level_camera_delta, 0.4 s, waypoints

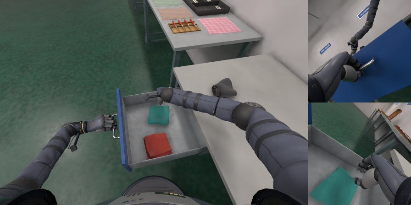R 37 665 497, -1 100 5, -13 -5 99, 23, tips 15 28 124, 21 65 125, 4 66 125, -13 66 122, -27 68 109. L -210 668 313, 75 65 16, -63 76 -15, 0, tips 15 -42 123, 20 -49 124, 4 -48 122, -12 -50 121, -27 -59 109. Base. Head 0 54. Camera 1371, 0 81 59, 100 0 0

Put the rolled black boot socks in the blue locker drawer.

R512479485494500499501t500499500i501500500l500500500 L500497499500500500500t510465480i499520489m500503497r500503499l501501500 B500500500 E500499
